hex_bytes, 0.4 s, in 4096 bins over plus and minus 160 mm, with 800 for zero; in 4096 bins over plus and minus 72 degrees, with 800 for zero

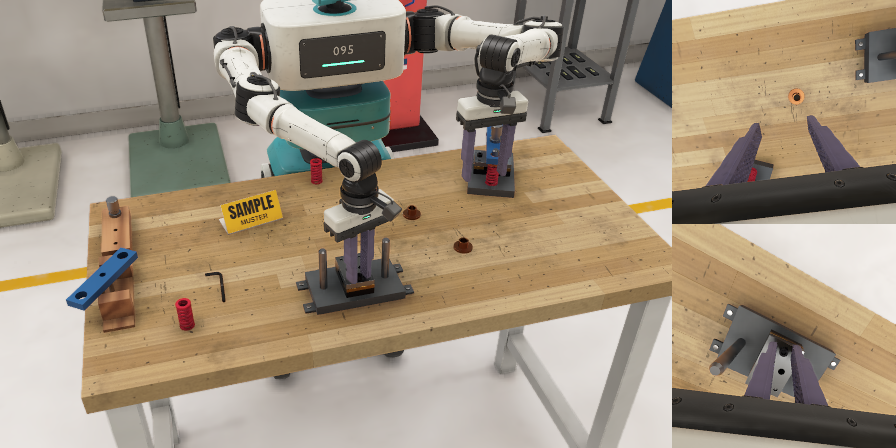R 32 907 1062, 0 100 0, -84 0 -55, 22. L 296 789 1244, 0 100 0, -97 0 -25, 68. Base. Camera 976, -1 59 80, 100 1 0

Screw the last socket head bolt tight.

800800800800800800FFF80080080080080080078C800800800
